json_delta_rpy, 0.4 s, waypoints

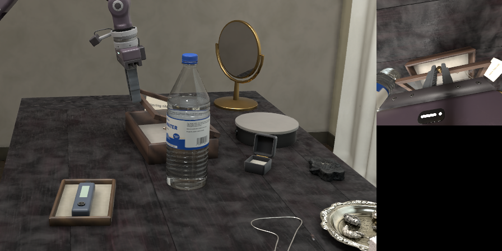R 572 -100 145, 16 1 -99, -6 100 0, 16. Camera 327 -1573 563, 25 92 -32, 97 -25 3

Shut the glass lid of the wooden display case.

{"arm": {"position": {"x": -15.2, "y": 0.0, "z": -60.7}, "rotation": {"roll": -0.1, "pitch": 7.6, "yaw": 0.0}, "grip": 0.00}}
